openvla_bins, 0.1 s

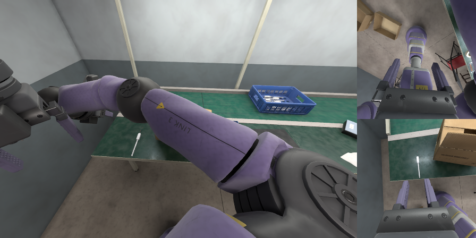R -281 -18 450, 1 12 99, 100 4 -1, 32. L -206 45 187, 0 73 68, 75 -45 48, 68. Camera 681, 0 -73 -69

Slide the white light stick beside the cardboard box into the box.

128 129 129 128 128 128 120 129 129 129 128 128 128 255
